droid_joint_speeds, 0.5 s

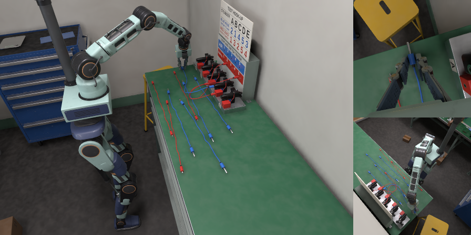R joints -22 64 14 66 6 42 -65, 579 408 884, 1 34 -94, 100 -2 0, 21. Torso joints 428. Base. Camera 218 -1159 1772, 14 76 -64, 97 -23 -6

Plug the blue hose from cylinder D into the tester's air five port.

[0.00, 0.00, 0.00, 0.00, 0.00, 0.00, 0.00, 1.00, 0.000, 0.000, 0.000, 0.000]
